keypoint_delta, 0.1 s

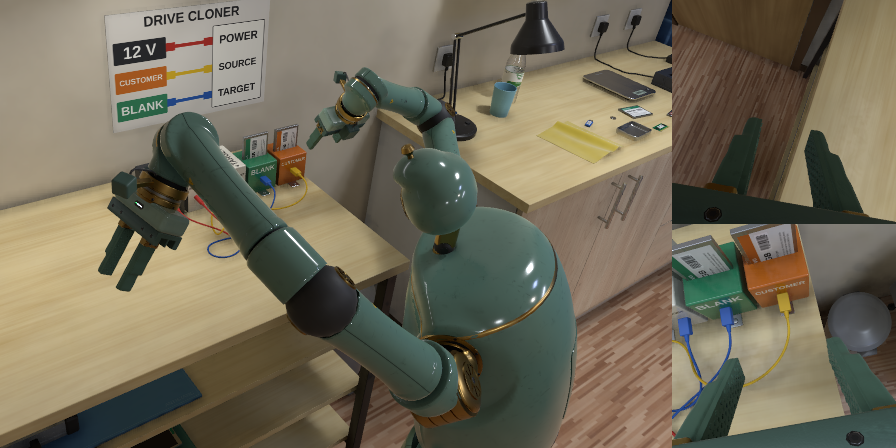R 62 757 1426, -34 84 43, 79 1 61, 66. L -235 646 754, -39 82 -42, -73 1 69, 36. Base. Camera 938, 7 57 82, 99 -12 0

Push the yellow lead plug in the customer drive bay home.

R502495497501501501501501500 L500500500 B500500500
